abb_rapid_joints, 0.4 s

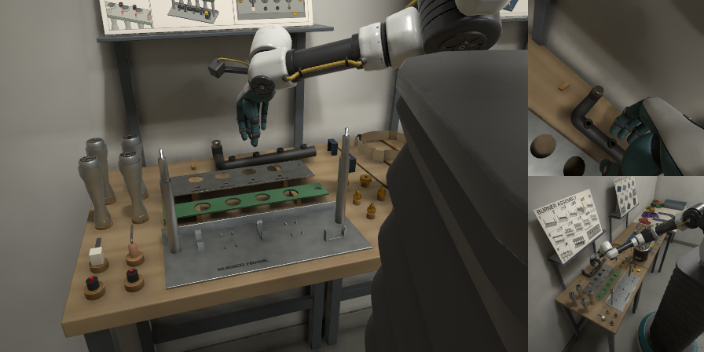R joints -6 50 76 21 -56 63, 355 -643 94, -2 4 -100, 50 -87 -5, 35, tips 15 21 124, 21 72 126, 4 72 125, -12 73 122, -28 75 109. Torso joints 462. Base. Camera 188 160 393, 15 -89 -44, -99 -16 -2
MoveAbsJ [-5.9,49.8,76.5,20.6,-55.9,62.6], vmax, fine, tool0;
g_MoveTo 35.4;
Set_thumb [15.0,21.4,124.5];
Set_index [20.9,71.6,125.6];
Set_middle [4.1,71.9,125.3];
Set_ring [-12.4,72.9,121.7];
Set_little [-27.8,74.7,109.2];
Set_torso [462.4];
Set_base [0.0,0.0,0.0];

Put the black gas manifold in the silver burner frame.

MoveAbsJ [3.8,43.1,59.3,10.8,-49.4,63.7], vmax, fine, tool0;
g_MoveTo 35.2;
Set_thumb [15.1,21.4,124.5];
Set_index [20.9,71.8,125.7];
Set_little [-27.6,74.7,109.3];
